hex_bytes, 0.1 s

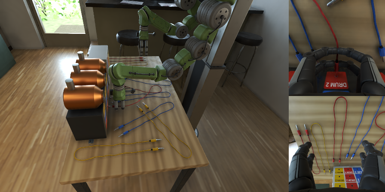R 18 485 1095, 0 100 0, 13 0 -99, 126, tips 18 -74 147, 18 74 147, -18 74 147, -18 -74 147. L -110 648 625, -2 100 0, 14 0 -99, 0, tips 19 7 130, 18 -4 130, -18 -11 129, -18 12 129. Base. Camera 672, 4 66 75, 100 -6 0

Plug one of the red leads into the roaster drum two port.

8008008008008008000008008008008008008008008008008008008007E6804800800800800FF0800800800800800800800800800800800800800800800
